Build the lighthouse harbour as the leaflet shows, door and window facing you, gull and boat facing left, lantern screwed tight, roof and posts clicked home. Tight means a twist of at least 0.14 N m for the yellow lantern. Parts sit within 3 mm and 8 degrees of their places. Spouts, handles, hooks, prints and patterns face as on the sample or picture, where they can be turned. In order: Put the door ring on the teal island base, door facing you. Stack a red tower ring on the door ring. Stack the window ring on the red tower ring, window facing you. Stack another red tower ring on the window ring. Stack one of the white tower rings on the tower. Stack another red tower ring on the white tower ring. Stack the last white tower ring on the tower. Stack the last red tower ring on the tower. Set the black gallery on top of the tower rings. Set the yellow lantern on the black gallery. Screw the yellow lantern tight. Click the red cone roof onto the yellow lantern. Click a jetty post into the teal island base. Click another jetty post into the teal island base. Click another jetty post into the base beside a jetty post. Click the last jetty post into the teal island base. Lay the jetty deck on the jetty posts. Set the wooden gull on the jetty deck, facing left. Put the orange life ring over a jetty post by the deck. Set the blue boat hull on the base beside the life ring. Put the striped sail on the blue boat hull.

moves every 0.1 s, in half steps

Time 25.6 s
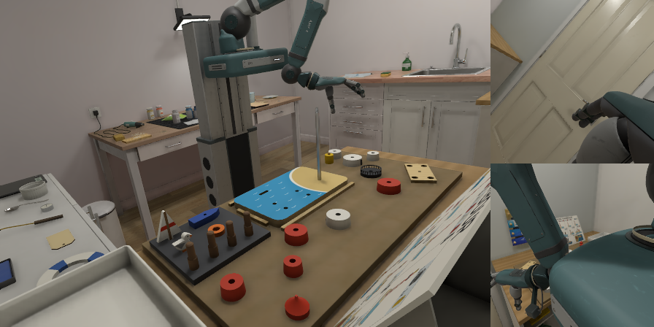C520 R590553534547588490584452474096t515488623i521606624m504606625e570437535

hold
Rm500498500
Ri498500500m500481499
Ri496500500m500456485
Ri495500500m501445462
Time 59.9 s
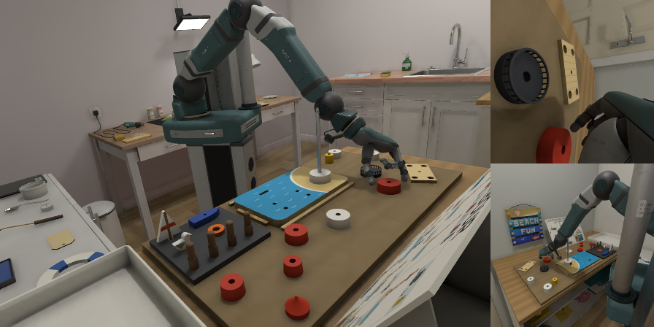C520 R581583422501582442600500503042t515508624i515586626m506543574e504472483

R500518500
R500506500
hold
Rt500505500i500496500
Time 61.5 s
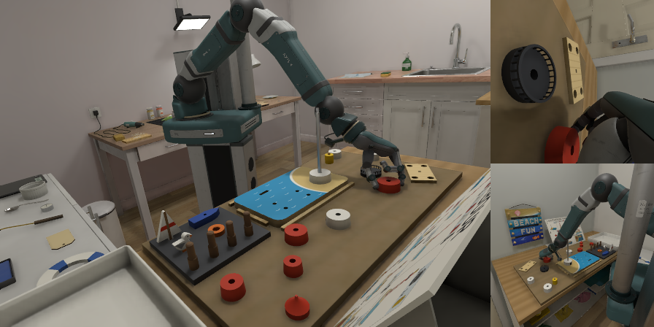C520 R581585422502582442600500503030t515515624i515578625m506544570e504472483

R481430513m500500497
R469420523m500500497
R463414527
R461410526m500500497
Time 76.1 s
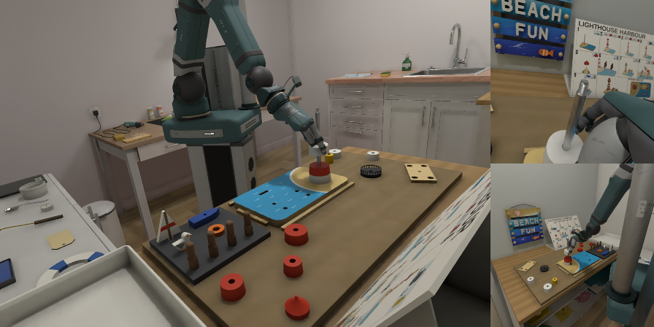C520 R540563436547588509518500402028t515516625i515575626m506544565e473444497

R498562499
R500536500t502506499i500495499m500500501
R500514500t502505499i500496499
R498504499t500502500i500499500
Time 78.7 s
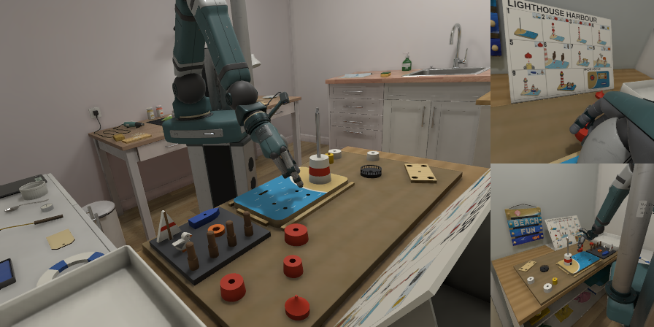C520 R520568404549587495491500400038t515510625i515583626m506544575e471451480

R451544407500518500500
R453542410500516500500
R459536426498514499500
R467528443498510499500
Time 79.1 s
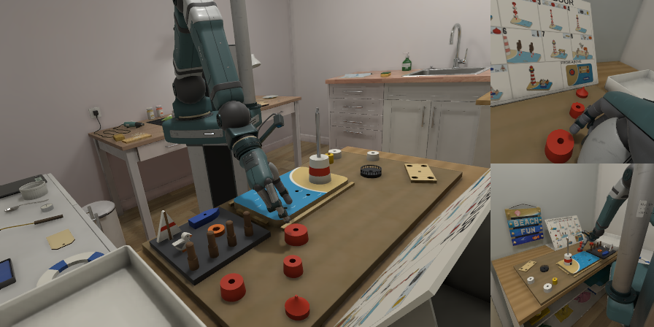C520 R512577386549587490479500402038t515510625i515583626m506544575e470461467

R479514468
R490504489
hold
hold
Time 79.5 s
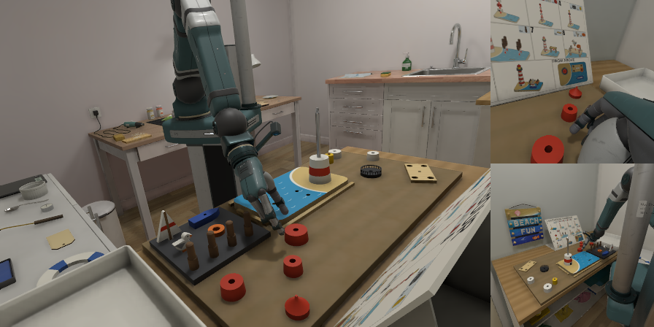C520 R509578381548587489477500403038t515510625i515583626m506544575e469463465

hold
hold
R519512493500498500500
R535526487500496500500
R531536490500496500500
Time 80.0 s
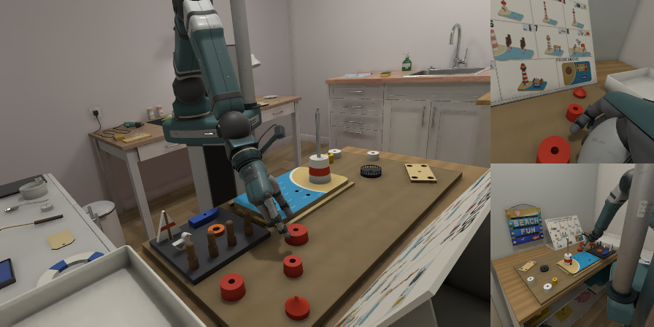C520 R513581380549587489479500402038t515510625i515583626m506544575e471466463

R517534497
R504520500
hold
hold
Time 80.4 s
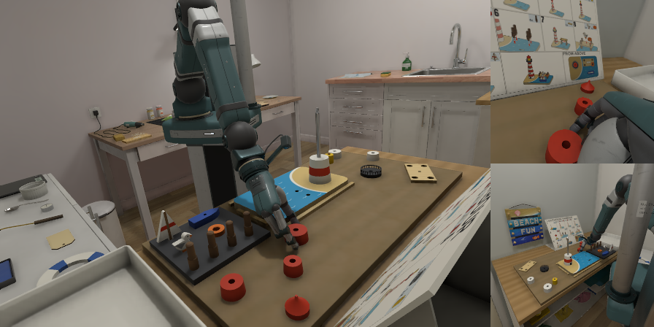C520 R515586379549587490480500402038t515510625i515583626m506544575e473470460

Rt500505500i500495500
hold
hold
Rt500504500i500495500
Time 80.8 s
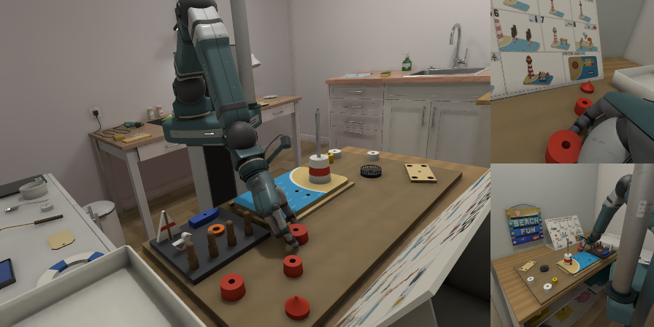C520 R515586379549587490480500402031t515515625i515579626m506544575e473470460

Ri500495500
Rt500503500i500494500
Rt500504500i500494500
Rt500503499i500496499m500500499
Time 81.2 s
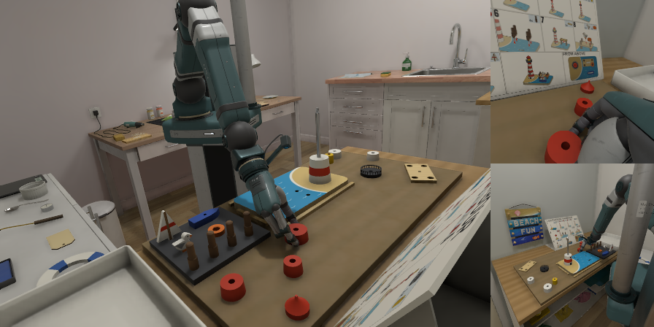C520 R515586379549587490480500402027t515517625i515574626m506544575e473470460

Rt501509498i501492498m500500497
Rt501514497i501488497
R500496500500500500500m500500497
R502476505i502487498m500500497
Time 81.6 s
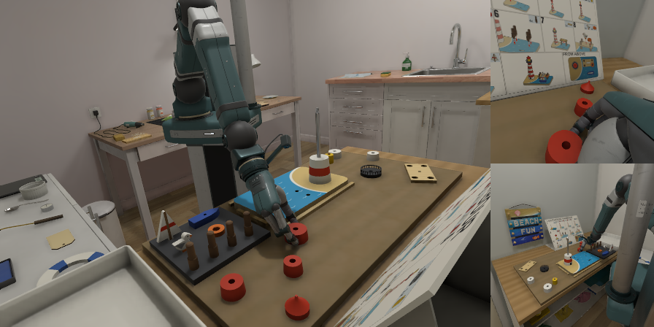C520 R515585380549587490480500402025t515518624i515573625m506544571e473470460

R505450513500498500500i502487498m500500497
R511434534500496500500m500500497
R518426552500494500500
R522422563500492500500m500500497
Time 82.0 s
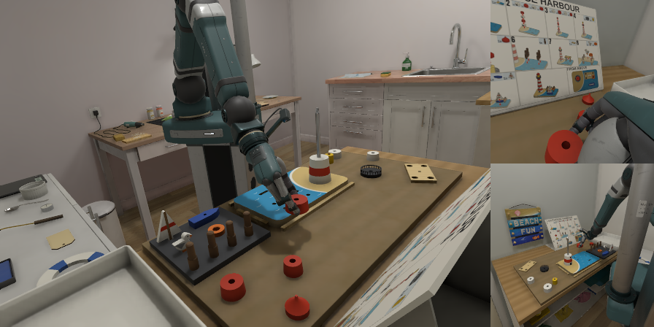C520 R517571388550586491483500401025t515518624i516573625m506544568e471460469

R524420566500490500500
R524420566500490500500m500500497
R526420567502490501500
R526420567502490501500m500501498
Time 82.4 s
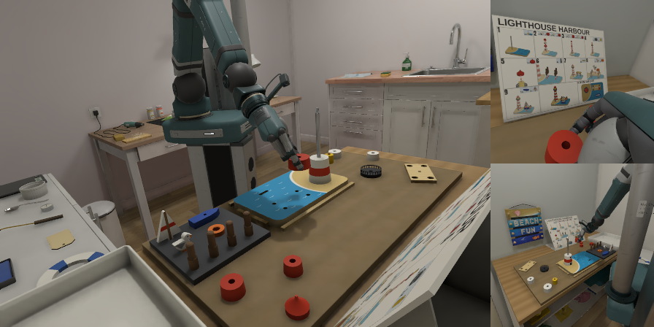C520 R522553402550586495490500400025t515518624i516573625m506544565e467447486

R526420567500488500500
R526420567500488500500
R526420567502488501500
R528422568502488501500
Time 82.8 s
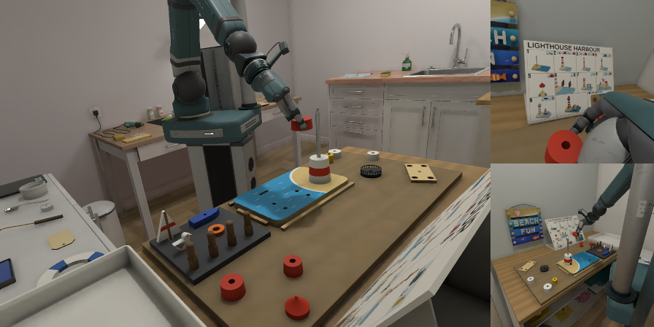C520 R526538414550587498498499400026t515518624i516573625m506545564e461439503

R532428570500486500500
R543450575500482500500
R552476579502480501500
R551502566503482499500
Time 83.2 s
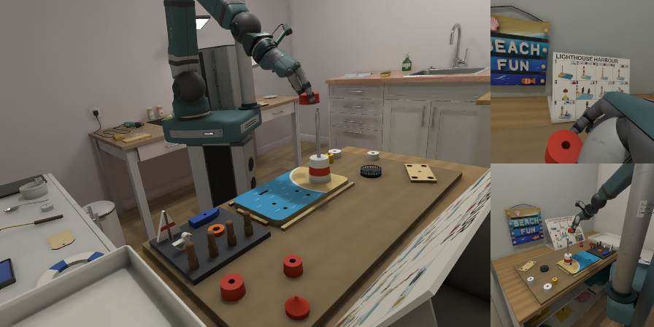C520 R535527432549587505512500401026t515518624i516573625m506545564e455437514

R542516548501488498500
R525514527501492498500
hold
hold
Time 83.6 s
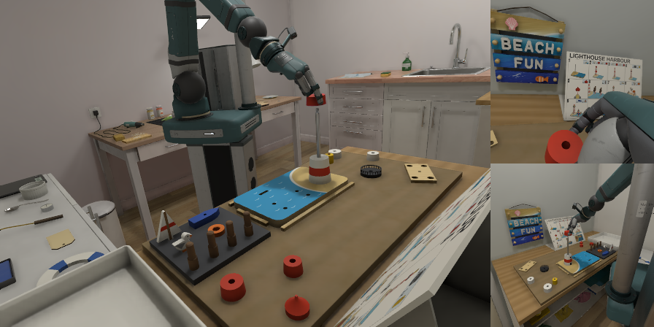C520 R540530437549587508516500401026t515518624i516573625m506545564e456437514

R502500501
hold
hold
R501506498
R503512497
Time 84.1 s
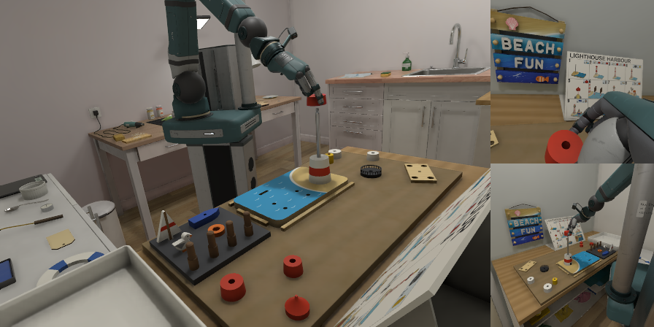C520 R540530437550586508516500401026t515518624i516573625m506545564e457437514

R502518496
R500522500
R499528502500500500500
R500538500
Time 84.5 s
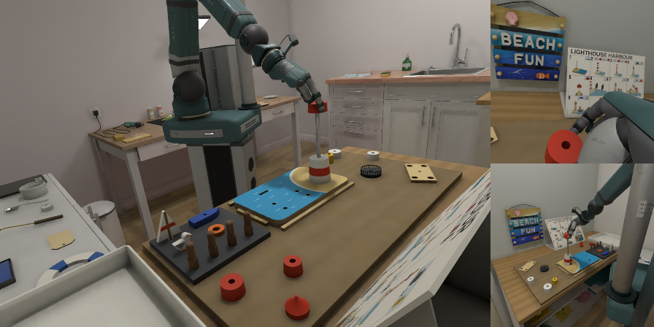C520 R540535437550587508516500401026t515518624i516573625m506545564e459437511

R501556498
R500574500
R500588500
R498592499
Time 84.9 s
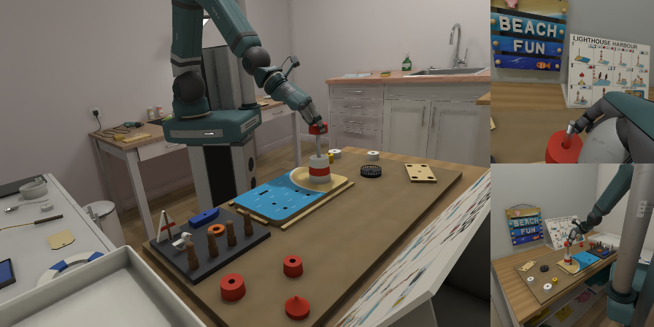C520 R540550436549587508516500401026t515518624i515573625m506545564e467441503

R498582499
R500566500
R500540500
R498516499t501510499i501490498m500500499
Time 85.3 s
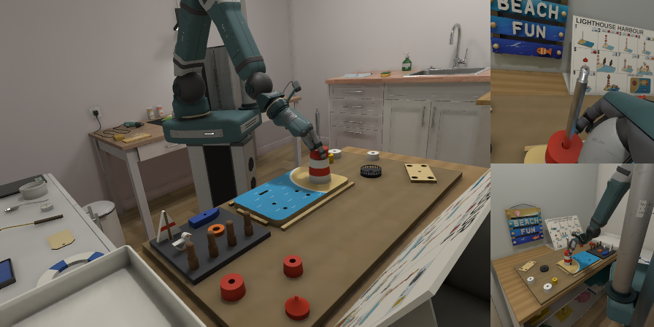C520 R540564436549587508516500401026t515518624i515573625m506545564e475446494

Rt500503500i500497500
R500502500t500499500i500501500m500500501
Rt500497500i500503500m500500501
Rt500495500i500505500
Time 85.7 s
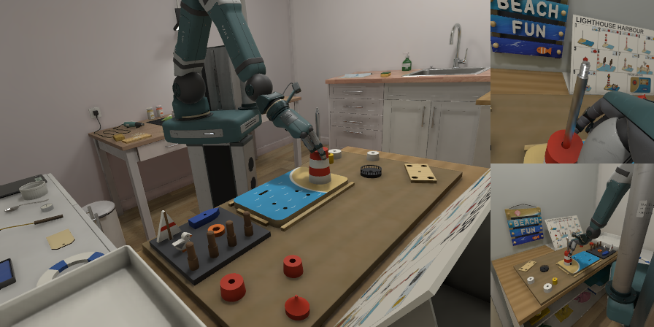C520 R540565436549587508516500401030t515516624i515576626m506545564e475446494

Rt500494500i500508500m500499504
Rt500497500i500506500m500499507
Ri500503500m500499507
Rm500500506
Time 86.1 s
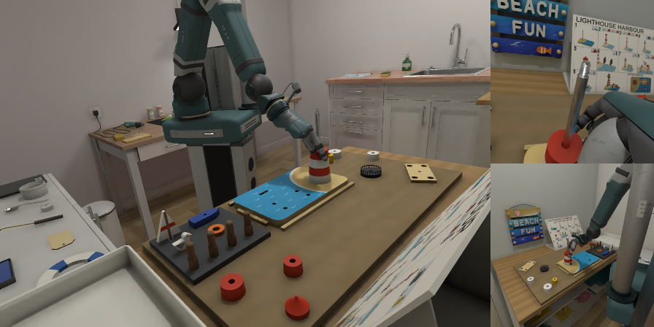C520 R540565436549587508516500401036t515512624i515582626m506543571e475446494

hold
Rm500500502
Rm500500501
hold
R497496501
R494476504
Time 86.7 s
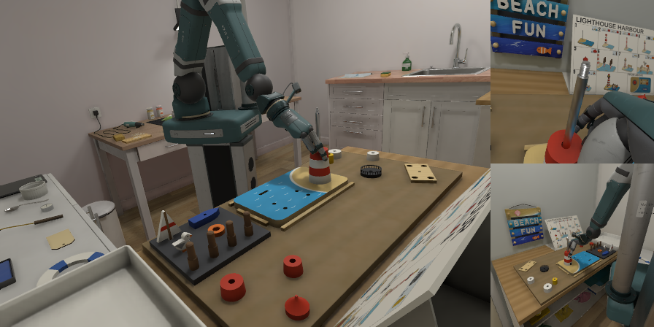C520 R540565436549587508516500401036t515512624i515582626m506543574e475446494

R487456514t500501500i500499500
R471448535
R458454558499496502500
R477472578498488504500
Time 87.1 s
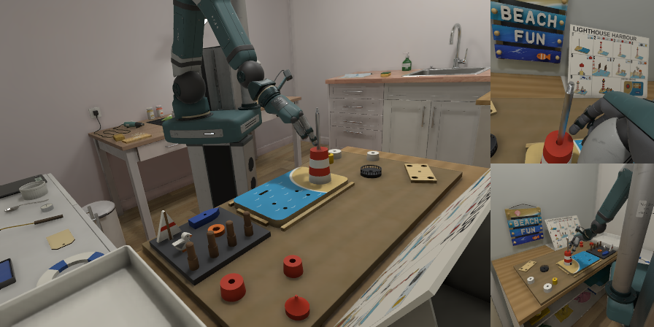C520 R536556442549587508516500401035t515512624i515581626m506543574e465440505

R505490590500480504500
R528508592502474505500
R542520590499472506500
R551536581500470504500
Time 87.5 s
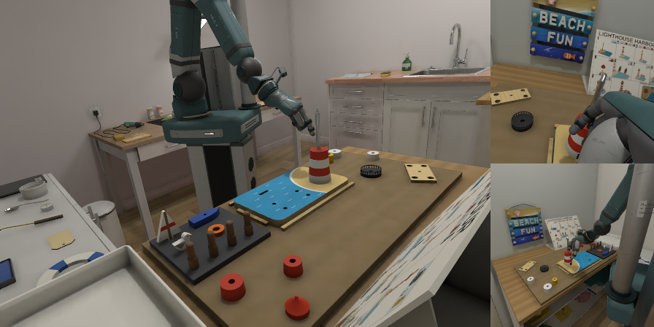C520 R537555460545588514531500405035t515512624i515581626m506543574e463438511

R557550572500472504500
R562560566499474502500
R564562562499476502500
R563562560499478502500
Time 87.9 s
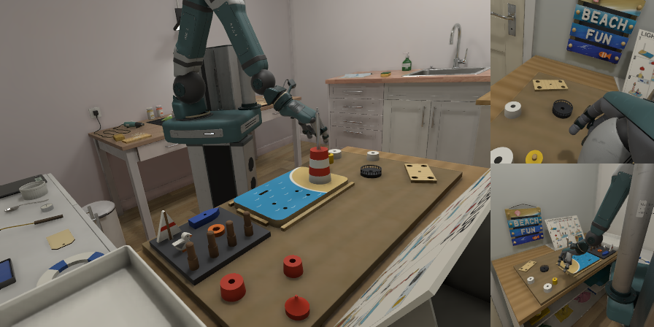C520 R550567476538590522551500414035t515512624i515581626m506543574e478443507

R560560556499478502500
R550552549499482502500
R538538537500486500500
R520520523
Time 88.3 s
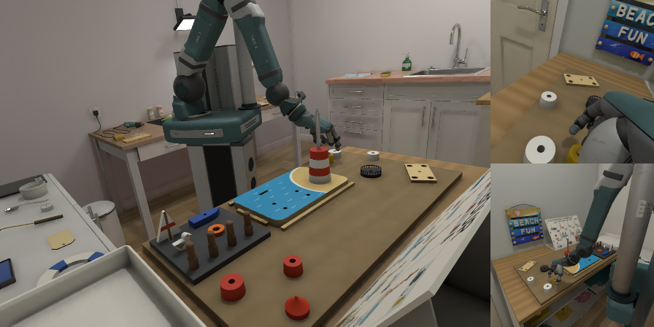C520 R560578486533591526562500422035t515512624i515581626m506543574e492450505

R507508510
hold
R502500501500500500500
hold
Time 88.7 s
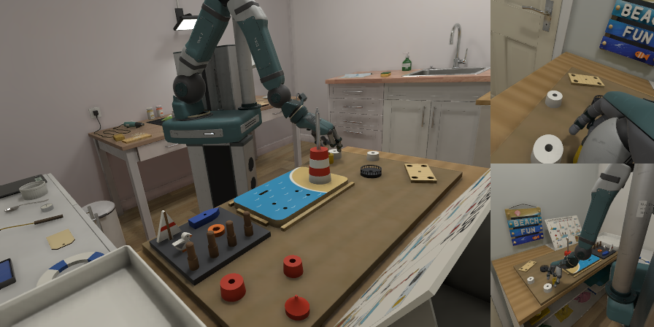C520 R561579487533591527563500422035t515512624i515581626m506543574e493451506

R502500501
R513510510500496500500
R525522518500494500500
R522530515500494500500
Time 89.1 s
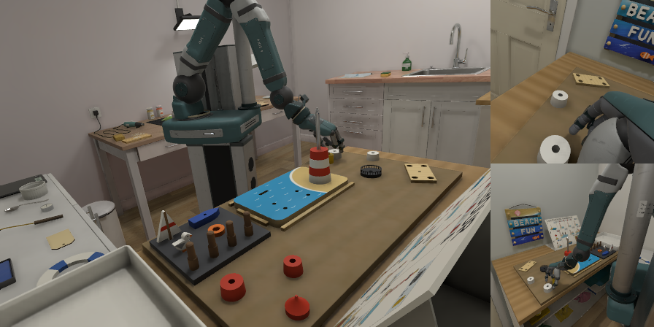C520 R564581489532591527565500424035t515512624i515581626m506543574e496453506

R512530508
R503520503
R502506501
hold
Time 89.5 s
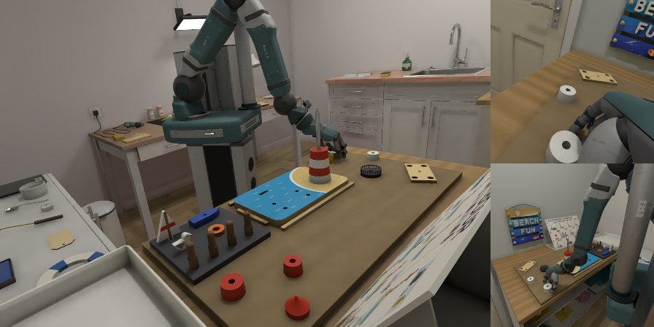C520 R566586490532591528566500425035t515512624i515581626m506543574e500456505

Rt500505500i500495500
hold
Rt500505500i500495500
Rt500504500i500495500
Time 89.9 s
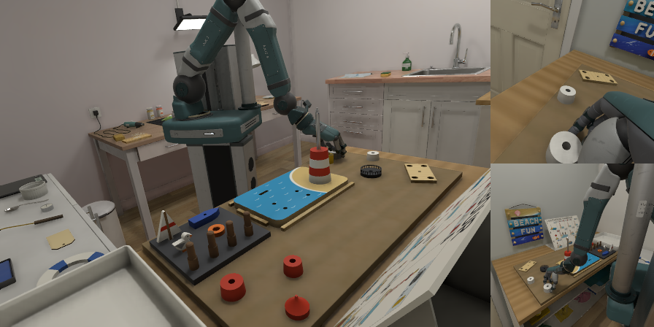C520 R566586490532591528566500425028t515517624i515577626m506543574e500456505

Rt500503500i500494500
Rt500503500i500495500
Rt500501500i500497499
Rt500507499i500493498m500500499
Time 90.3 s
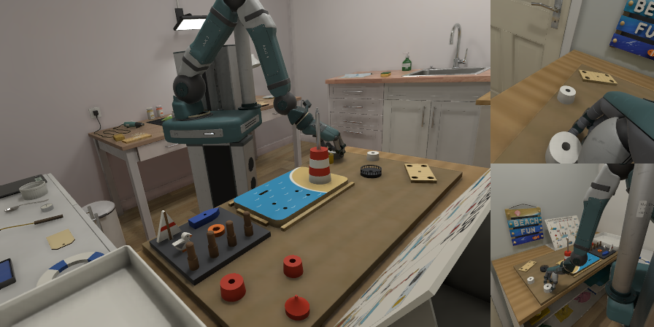C520 R566586490532591528566500425025t515518624i515572625m506543574e500456505

Rt500512498i501489498m500500497
Rt500513498i501488498
R500496500t501514498i501487498m500500497
R499474497m500500497
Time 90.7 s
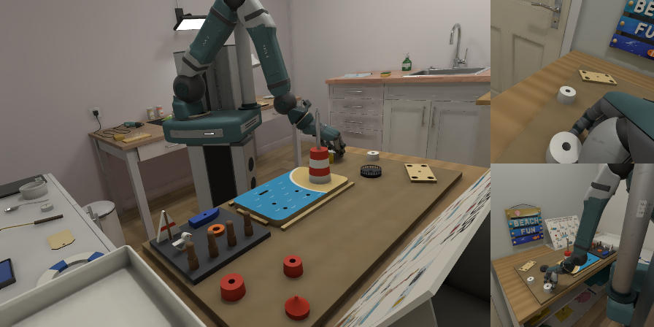C520 R566585490532591528566500425023t515520624i515572625m506544570e500456505

R497450492500502500500i502487497m500500497
R490430478500506500500m500500497
R488418464500510500500
R486412454500512500500m500500497
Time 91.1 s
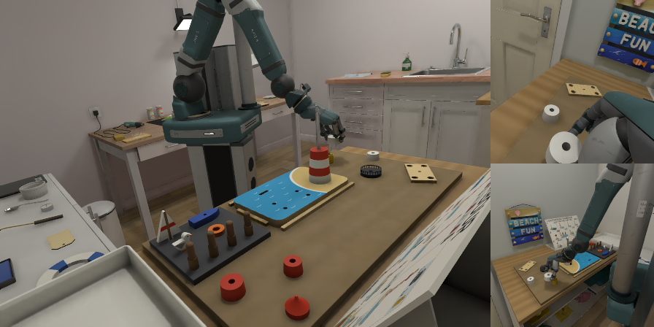C520 R564569484534590526562500421023t515520624i516571625m506544567e488447507

R483410450500512500500
R479412444499512502500m500500497
R477416441499514502500
R475422435500516500500
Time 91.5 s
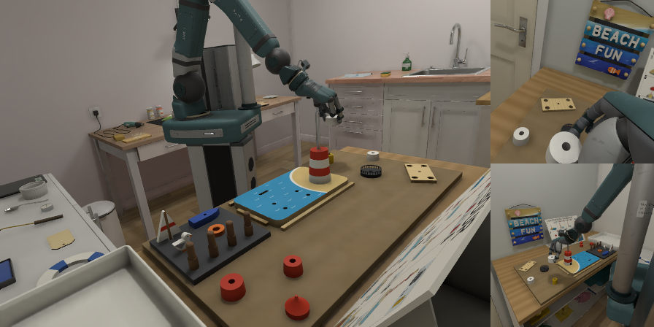C520 R560550472536591523553500415023t515520624i516571625m506544564e471440511

R472426432500516500500m500501499
R470426431500516500500
R471426429500518500500
R467428428500518500500
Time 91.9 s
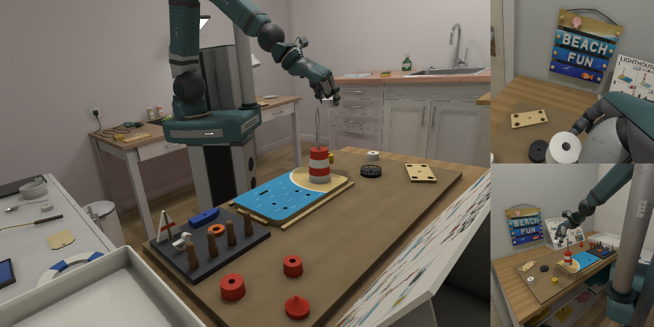C520 R554536459538590519543500410023t515520624i516571625m506545563e461437514

R464436426500518500500
R456458423499518502500
R448484421499520502500
R450506433498518499500
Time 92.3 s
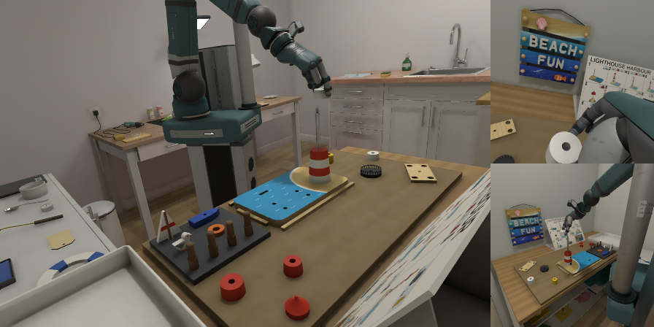C520 R544527441540591512528500404023t515520624i516571625m506545563e457437515

R459518450498514499500
R475514473
Rt503514497
R496502498
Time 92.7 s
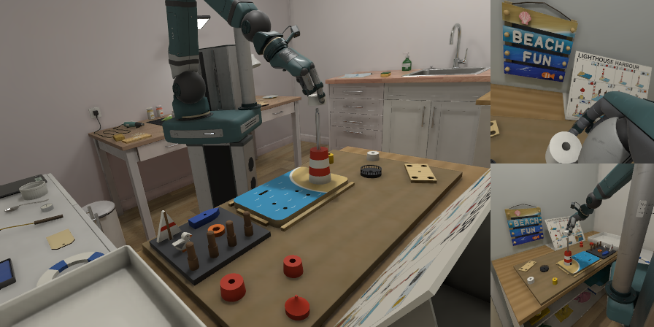C520 R540529437541591510524500403023t515520624i516571625m506545563e457437514

hold
hold
hold
R499504497
R499510497
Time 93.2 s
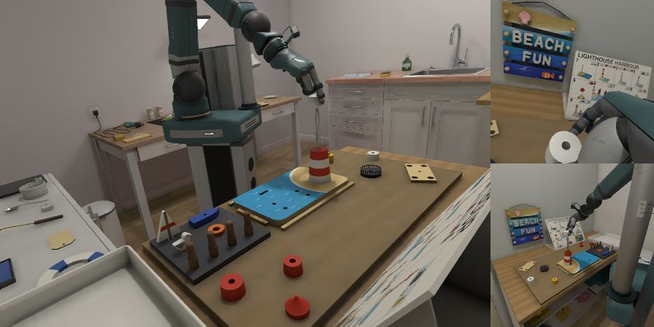C520 R540530437541591510524500403023t516520624i516572625m506545563e457437513

R501516498t500513497i501487497
R500520500
R499524502
R500530500
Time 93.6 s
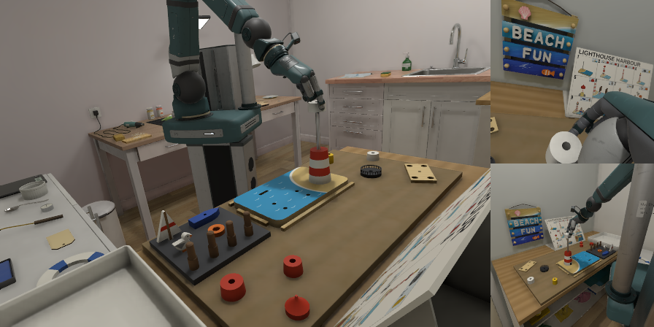C520 R540534436541591510524500403023t516520624i515572625m506545563e459437511

R500544500
R498558499
R498572499
R500580500
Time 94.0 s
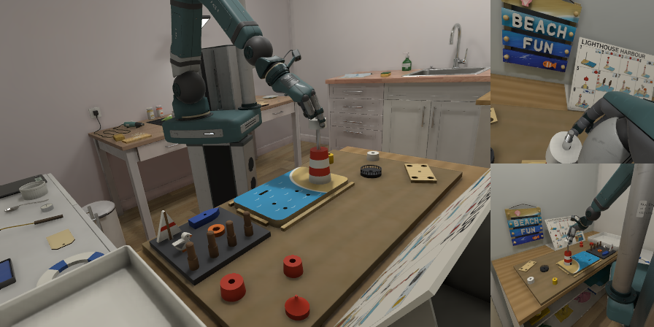C520 R540546436541591510524500403023t516520624i515572625m506545563e465439505

R500572500
R498556499
R497532501
R498514499t501510498i501490498
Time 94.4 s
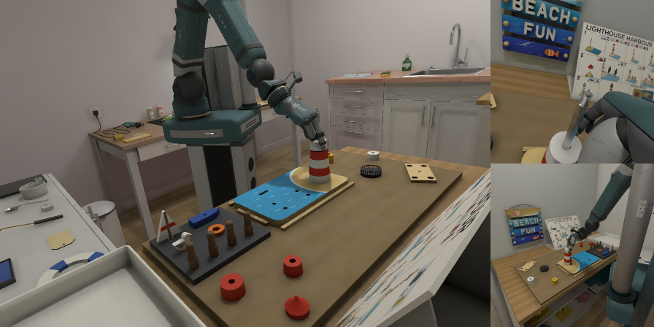C520 R540558436541591510524500403023t516520624i515571625m506545563e471443498

R500504500t500503500i500497500
Rt500499500i500501500
Rt500497500i500503500
Rt500495500i500505500
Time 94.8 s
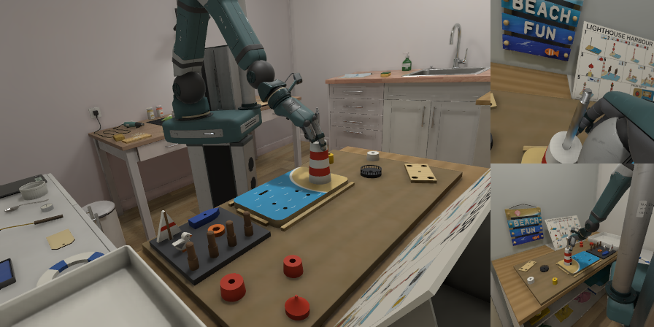C520 R540559436541591510524500403027t516517624i515574625m506545563e472443498

Rt500494500i500508500m500499505
Rt500497500i500506500m500498507
Ri500503500m500499507
Rm500500506
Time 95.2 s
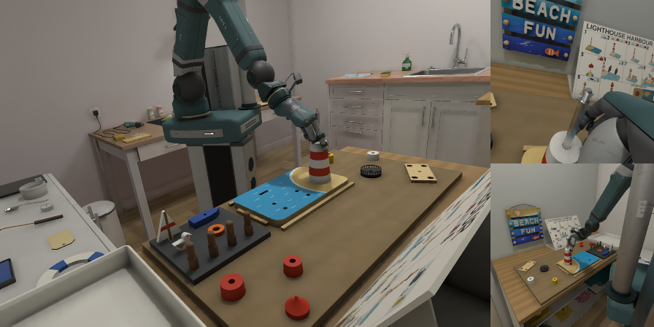C520 R540559436541591510524500403033t515513624i515580625m506543569e472443498

Rm500501504
hold
Rm500500502
hold
R498496499500502500500
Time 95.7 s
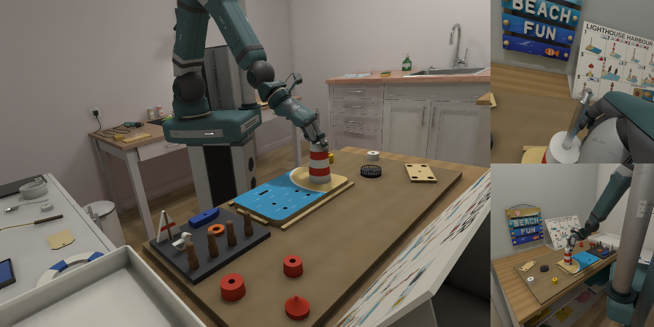C520 R540559436541591510524500403034t515513624i515581626m506543574e472443498

R493476492
R483456484500506500500t500501501i501499500
R462452463500512500500i500499500
R444460439500518500500
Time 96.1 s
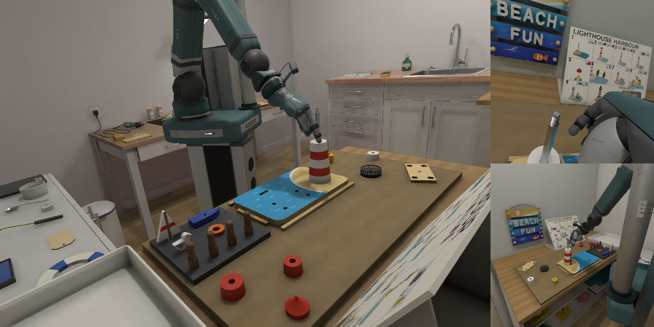C520 R535550430542591507517500402033t515514625i515580626m506543574e467441501

R439486423502520501500
R439512417500522500500
R440526415500520500500
R438530414500520500500
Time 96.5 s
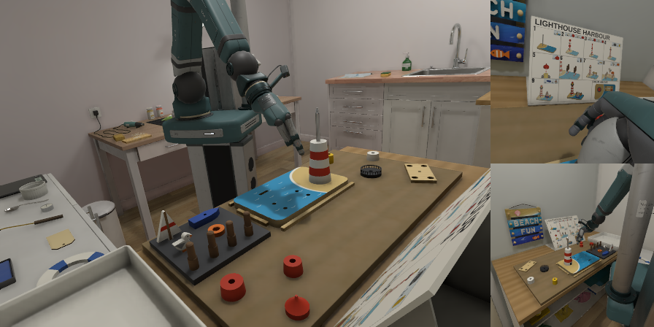C520 R524552415542591502504500400032t515514625i515580626m506543575e465442495

R437534416500520500500
R437534416499518502500
R438534414497518501500
R438534414498518499500
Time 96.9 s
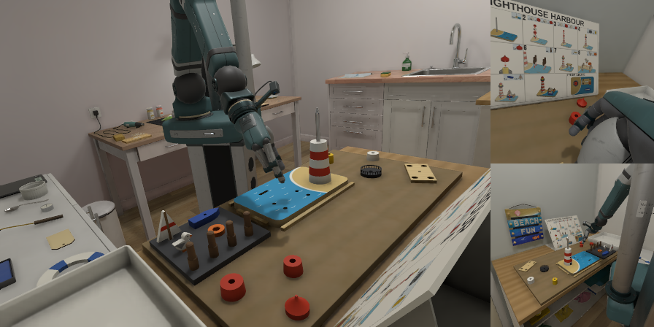C520 R510560395542591495488500401032t515514625i515580626m506543575e465448483

R438534414500518500500
R437534416499516502500
R437534416497514501500
R439534417498514499500
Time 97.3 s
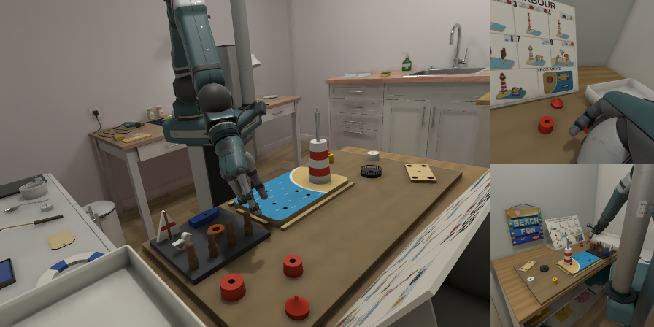C520 R498567377541591490477500403032t515514625i515580626m506543575e463456471

R439534417500514500500
R439534417500514500500
R439534417498512499500
R442534420498512499500
